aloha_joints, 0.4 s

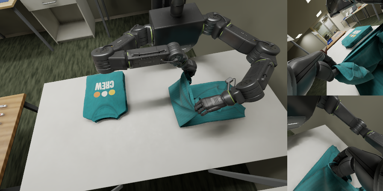R joints 114 39 -93 130 111 -51 0, 323 10 219, 0 -1 -100, 0 100 -1, 0, tips 13 38 102, 17 50 105, 3 47 104, -11 43 102, -23 45 92. L joints 90 33 -77 85 121 -62 -43, 534 8 219, 1 -26 -97, 0 97 -26, 0, tips 15 -41 100, 17 -53 106, 3 -50 105, -10 -44 102, -23 -46 92. Torso joints 638. Base. Camera 720 -238 815, -45 0 -89, 15 99 -8
[1.564, 0.569, -1.340, 1.481, 2.115, -1.079, -0.743, 0.00, 0.015, -0.041, 0.100, 0.017, -0.053, 0.106, 0.003, -0.050, 0.105, -0.010, -0.044, 0.102, -0.023, -0.046, 0.092, 1.984, 0.674, -1.624, 2.268, 1.944, -0.883, 0.007, 0.00, 0.013, 0.038, 0.102, 0.017, 0.050, 0.105, 0.003, 0.047, 0.104, -0.011, 0.043, 0.102, -0.023, 0.045, 0.092, 0.638, 0.000, 0.000, 0.000]

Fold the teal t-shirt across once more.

[1.569, 0.556, -1.345, 1.478, 2.109, -1.075, -0.733, 0.00, 0.018, -0.067, 0.082, 0.017, -0.027, 0.094, 0.004, -0.038, 0.099, -0.010, -0.044, 0.102, -0.023, -0.046, 0.092, 1.981, 0.695, -1.622, 2.277, 1.949, -0.886, -0.005, 0.00, 0.019, 0.070, 0.080, 0.016, 0.027, 0.094, 0.004, 0.037, 0.099, -0.011, 0.043, 0.102, -0.023, 0.046, 0.092, 0.638, 0.003, 0.067, -0.002]
